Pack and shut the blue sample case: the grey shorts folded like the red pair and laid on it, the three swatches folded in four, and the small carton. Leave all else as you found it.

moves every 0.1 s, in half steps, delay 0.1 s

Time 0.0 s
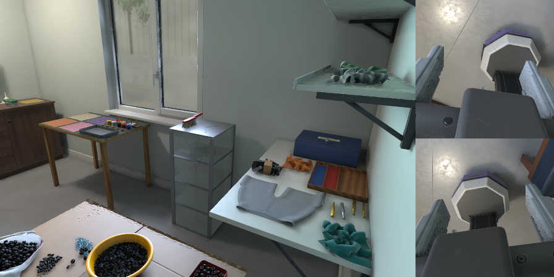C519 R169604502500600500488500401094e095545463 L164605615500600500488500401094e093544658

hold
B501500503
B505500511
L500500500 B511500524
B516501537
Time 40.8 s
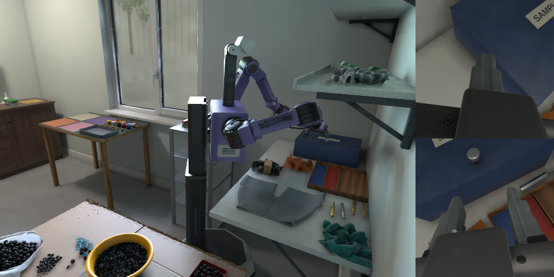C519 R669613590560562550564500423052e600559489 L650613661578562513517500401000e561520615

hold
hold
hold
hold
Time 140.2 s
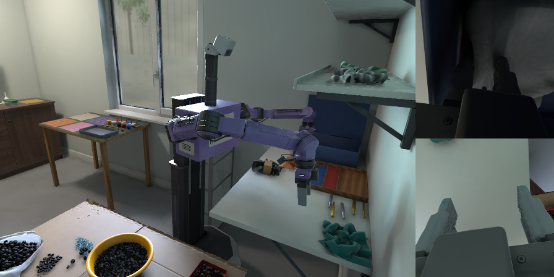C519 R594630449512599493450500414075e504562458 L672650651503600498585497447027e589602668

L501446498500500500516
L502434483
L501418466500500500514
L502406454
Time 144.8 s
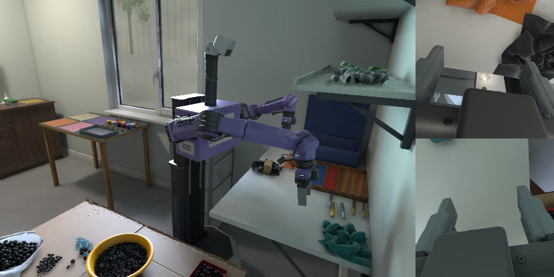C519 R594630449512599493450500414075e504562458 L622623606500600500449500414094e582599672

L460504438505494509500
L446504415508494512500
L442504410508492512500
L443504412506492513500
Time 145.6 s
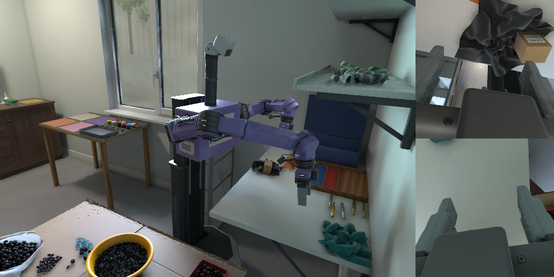C519 R594630449512599493450500414075e504562458 L606624583488599507455501411094e602587660

L438522442504496513500
L438522442504496513500
L443522445503496512500
L460516461502496508500
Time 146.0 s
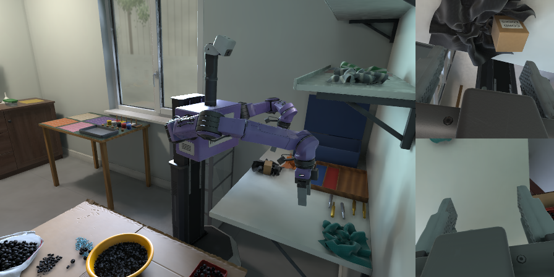C519 R594630449512599493450500414075e504562458 L597628573481598510457500410094e610582650

L480508481
hold
hold
hold
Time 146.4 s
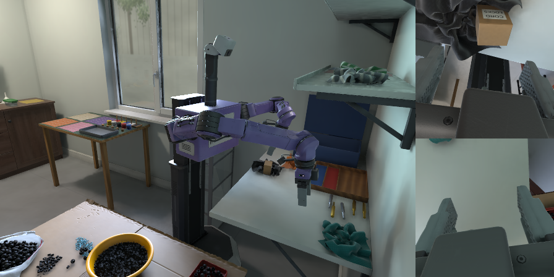C519 R594630449512599493450500414075e504562458 L591630567477597511459500409094e614580644

L496524493506498490489
L490548486513494480478
L485568483517492472500
L487568483517490472500
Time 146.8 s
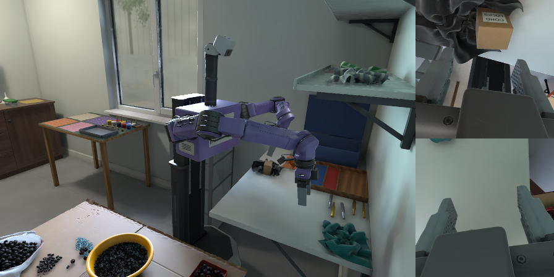C519 R594630449512599493450500414075e504562458 L590634566481597514460505408072e615579641

L491560490511494480500
L498548499
L502540506
L502536508
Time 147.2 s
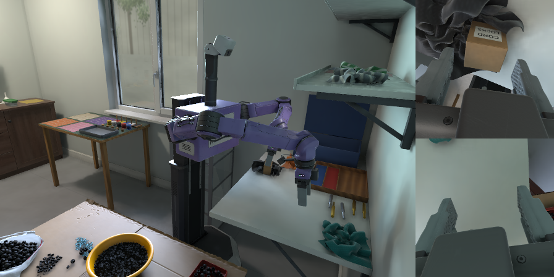C519 R594630448512599493450500414075e504562458 L589645564493597522466518408072e620578631

L502536508
L502532506
L501522504
hold
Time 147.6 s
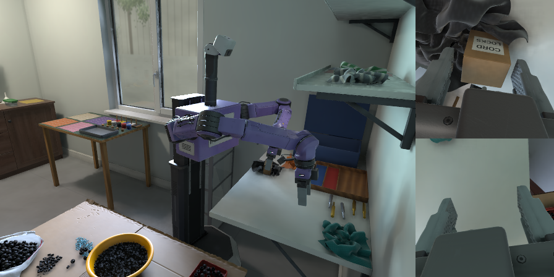C519 R594630449512599493450500414075e504562458 L589651565493597521465517408072e620581631

L500502500
hold
hold
L500500500500500500497
hold
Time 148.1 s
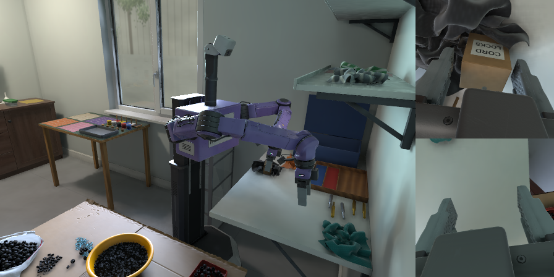C519 R594630449512599493450500414075e504562458 L589653565493598521465517408072e620581631

hold
L498500501500500500497
hold
L500500500500500500497
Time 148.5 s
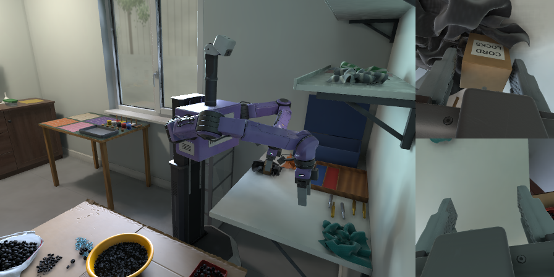C519 R594630449512599493450500414075e504562458 L589653566493598521465517408066e620581631

hold
L500500500500500500497
hold
L500500500500500500497
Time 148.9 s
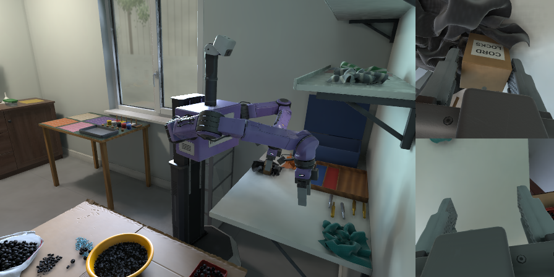C519 R594630449512599493450500414075e504562458 L589653566493598521465517408060e620581632

hold
L500500500500500500497
hold
L500498500500500500497
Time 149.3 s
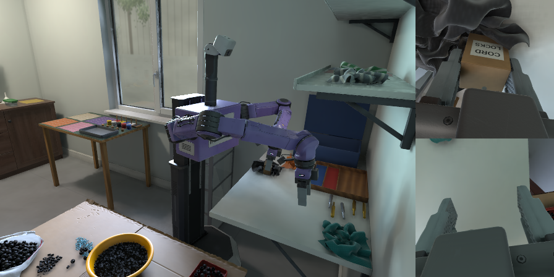C519 R594630449512599493450500414075e504562458 L589653566493598521465517408054e620581631

hold
L500500500500500500497
hold
hold
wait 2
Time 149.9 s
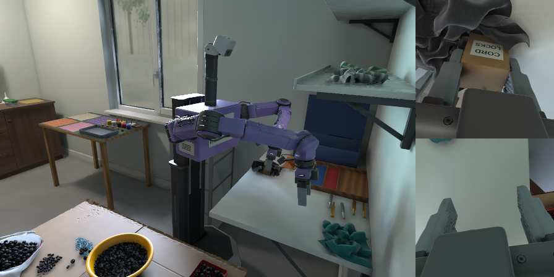C519 R594630449512599493450500414075e504562458 L589653566493598521465517408051e620581631

L499486498
L500476494
L502466491
L505462495498498501500e496492507
L522446504491496505500e483502542
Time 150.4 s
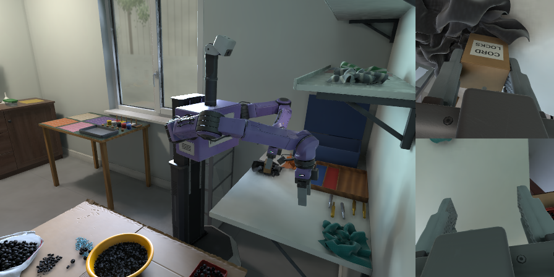C519 R594630449512599493450500414075e504562458 L589650565493598521465517408051e620580631

L542432515484496511500
L557420526477494515500
L557422528477494515500
L541444520484496509500
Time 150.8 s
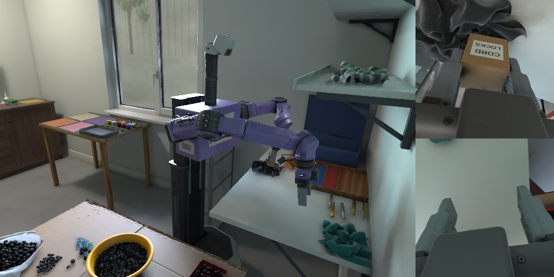C519 R594630449512599493450500414075e504561458 L595639567488598513467508406051e615580642

hold
hold
L499498498
hold
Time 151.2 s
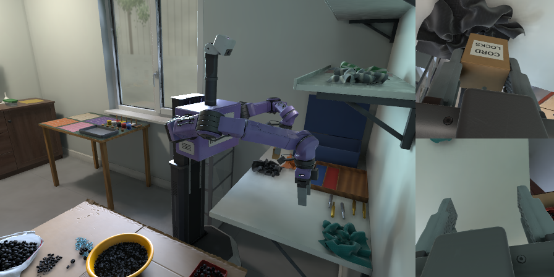C519 R594630449512599493450500414075e504561458 L600632569484599505469500405051e610582650

hold
L516500529
L530500556
L543500579
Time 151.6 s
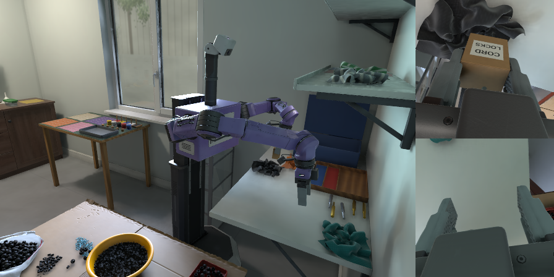C519 R594630449512599493450500414075e504561458 L601631570484599505468500405051e610582651

L542500586499498498500
L544500585
L544500583
L544500583501500498500
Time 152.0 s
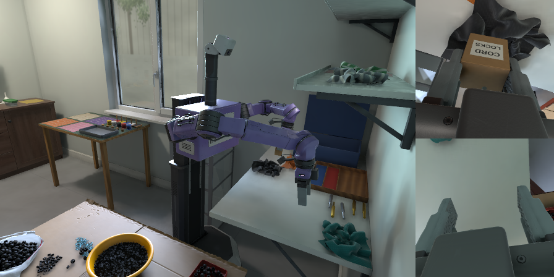C519 R594630449512599493450500414075e504561458 L608632584484599504469499405051e599589663

L544500583
L544500585
L544500585499498498500
L544500583
